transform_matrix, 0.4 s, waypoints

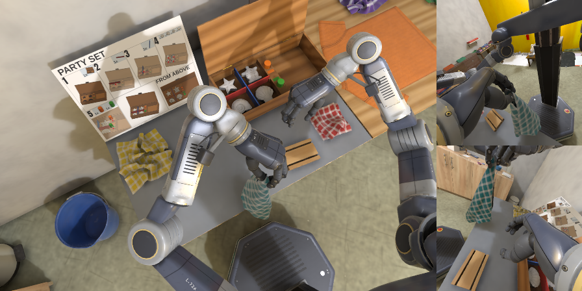R 483 -174 223, -23 21 -95, 17 97 18, 44, tips 14 18 124, 24 76 126, 6 76 126, -10 40 66, -21 39 60. L 365 23 322, -42 4 -91, 65 71 -27, 0, tips 16 -43 122, 24 -54 124, 6 -52 124, -10 -43 56, -22 -42 51. Base. Camera 303 173 946, 29 -14 -95, -47 -88 -1
right matrix: -0.959 0.169 -0.228 0.483 0.120 0.970 0.213 -0.174 0.257 0.177 -0.950 0.223; gripper: 0.044; thumb: 0.014 0.018 0.124; index: 0.024 0.076 0.126; middle: 0.006 0.076 0.126; ring: -0.010 0.040 0.066; little: -0.021 0.039 0.060
left matrix: -0.633 0.649 -0.422 0.365 0.702 0.711 0.039 0.023 0.325 -0.272 -0.906 0.322; gripper: 0.000; thumb: 0.016 -0.043 0.122; index: 0.024 -0.054 0.124; middle: 0.006 -0.052 0.124; ring: -0.010 -0.043 0.056; little: -0.022 -0.042 0.051
base: 0.000 0.000 0.000

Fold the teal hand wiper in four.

right matrix: -0.959 0.169 -0.228 0.483 0.120 0.970 0.212 -0.174 0.257 0.176 -0.950 0.223; gripper: 0.043; thumb: 0.015 0.017 0.124; little: -0.021 0.039 0.059
left matrix: -0.489 0.668 -0.561 0.361 0.823 0.566 -0.045 0.017 0.288 -0.483 -0.827 0.321; thumb: 0.017 -0.051 0.119; index: 0.022 -0.050 0.123; middle: 0.006 -0.049 0.122; little: -0.021 -0.042 0.051
